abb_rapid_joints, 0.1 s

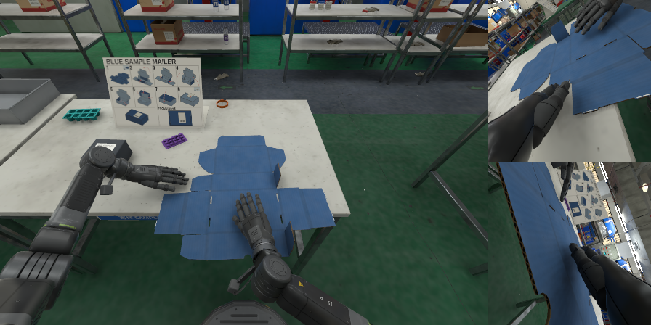R joints 4 19 -57 115 -42 -64 29, 378 -46 785, 54 -29 -79, 78 53 33, 29, tips 56 104 74, 27 143 97, 5 154 102, -18 145 97, -40 123 85. L joints 33 33 -13 66 74 -85 -70, 497 305 789, -4 -8 -100, -36 93 -6, 28, tips 55 -104 74, 27 -144 97, 5 -151 105, -18 -145 98, -40 -124 84. Torso joints 314. Base. Head 0 46. Camera 84 2 1405, 68 0 -74, 0 -100 0
T_ROB_R: MoveAbsJ [4.1,19.3,-56.6,114.9,-42.3,-63.7,29.0], vmax, fine, tool0;
T_ROB_R: g_MoveTo 29.3;
T_ROB_R: Set_thumb [55.5,104.2,73.9];
T_ROB_R: Set_index [26.8,143.2,96.9];
T_ROB_R: Set_middle [4.7,153.7,102.0];
T_ROB_R: Set_ring [-17.6,144.5,97.4];
T_ROB_R: Set_little [-39.9,122.9,85.2];
T_ROB_L: MoveAbsJ [33.2,33.0,-13.5,66.3,74.2,-84.5,-70.4], vmax, fine, tool0;
T_ROB_L: g_MoveTo 28.5;
T_ROB_L: Set_thumb [55.1,-103.8,74.5];
T_ROB_L: Set_index [26.8,-143.6,96.8];
T_ROB_L: Set_middle [4.5,-150.9,105.4];
T_ROB_L: Set_ring [-17.6,-144.5,97.8];
T_ROB_L: Set_little [-40.2,-124.2,83.9];
Set_torso [314.2];
Set_base [0.0,0.0,0.0];
Set_head [0.1,45.9];

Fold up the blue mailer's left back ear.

T_ROB_R: MoveAbsJ [3.4,19.4,-56.7,113.4,-43.5,-62.4,30.4], vmax, fine, tool0;
T_ROB_R: g_MoveTo 29.0;
T_ROB_R: Set_thumb [55.7,104.7,74.2];
T_ROB_R: Set_index [26.8,143.2,96.8];
T_ROB_R: Set_middle [4.7,153.0,101.4];
T_ROB_R: Set_ring [-17.9,144.1,97.9];
T_ROB_L: g_MoveTo 28.8;
T_ROB_L: Set_thumb [55.2,-103.7,74.5];
T_ROB_L: Set_index [26.9,-143.3,97.0];
T_ROB_L: Set_middle [4.5,-154.1,101.0];
T_ROB_L: Set_ring [-17.5,-144.4,98.0];
T_ROB_L: Set_little [-40.2,-124.4,83.9];
